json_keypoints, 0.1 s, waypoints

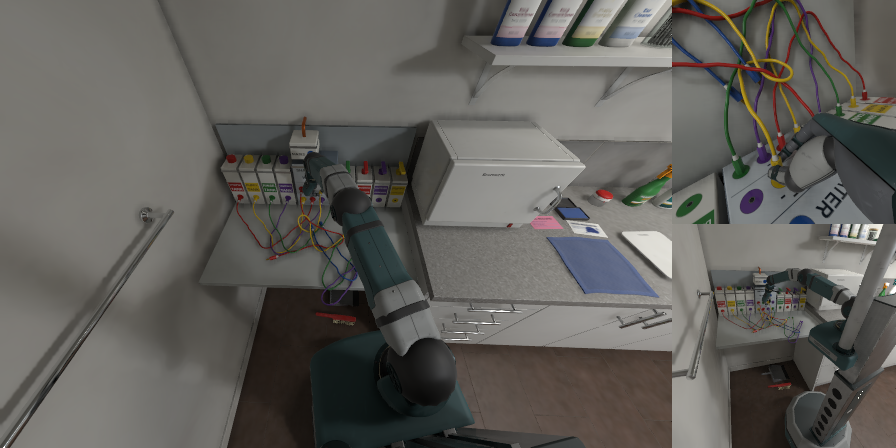R 809 101 965, 45 -53 -72, 4 82 -57, 2, tips 17 35 124, 16 59 125, 7 45 63. Base. Head -10 49. Camera 16 161 1661, 64 -11 -76, -17 -99 0
{"arm": {"points": [755.5, 164.8, 1051.1, 808.8, 92.2, 971.1, 809.8, 110.4, 958.3], "thumb": [16.8, 34.6, 123.9], "index": [15.8, 58.8, 124.9], "middle": [6.7, 45.0, 63.0]}, "base": [0.0, 0.0, 0.000], "head": [-0.169, 0.861]}

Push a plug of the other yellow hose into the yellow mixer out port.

{"arm": {"points": [758.1, 164.2, 1052.6, 811.1, 92.4, 971.6, 812.2, 108.9, 960.3], "thumb": [18.5, 63.5, 110.9], "index": [21.2, 31.6, 111.9], "middle": [6.6, 44.0, 63.2]}, "base": [0.2, 0.0, -0.001], "head": [-0.171, 0.861]}
